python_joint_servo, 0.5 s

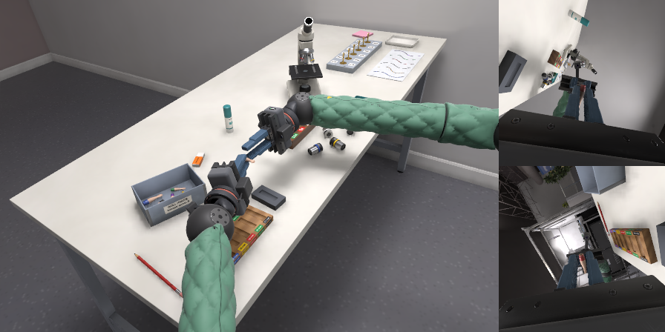R joints 74 27 -71 58 -25 63 -164, 1017 -49 148, -2 100 -10, -19 -10 -98, 17. L joints 61 31 -58 84 119 -22 49, 995 -5 150, 49 -87 -2, 21 9 97, 9. Torso joints 546. Camera 497 421 641, 59 -53 -61, -71 -70 -8
right.servo_j([1.299, 0.477, -1.243, 1.012, -0.439, 1.105, -2.870])
right.gripper.move(0.017)
left.servo_j([1.067, 0.533, -1.016, 1.458, 2.070, -0.378, 0.854])
left.gripper.move(0.009)
torso.move(0.546)

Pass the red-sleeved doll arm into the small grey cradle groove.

right.servo_j([1.297, 0.479, -1.240, 1.019, -0.438, 1.102, -2.870])
left.servo_j([1.068, 0.531, -1.018, 1.458, 2.068, -0.375, 0.856])
left.gripper.move(0.007)
